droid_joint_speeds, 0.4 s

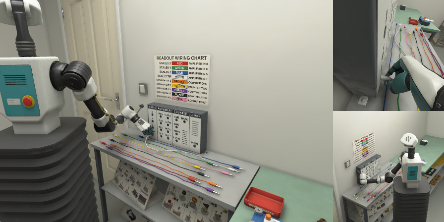R joints 28 5 55 -40 -93 143, 493 -421 50, 33 -33 -88, -70 -71 1, 0, tips 12 39 123, 16 60 126, 7 45 63, -10 43 56, -22 41 51. Torso joints 421. Base. Camera -823 -589 595, 96 4 -28, 4 -100 -2

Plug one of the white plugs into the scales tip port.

[-0.03, -0.01, 0.05, -0.01, -0.02, -0.01, 1.00, 0.004, -0.002, 0.002, 0.001, -0.003, -0.002, 0.000, 0.000, 0.000, 0.000, 0.000, 0.000, 0.000, 0.000, 0.000, 0.000, 0.000, 0.000, 0.000]
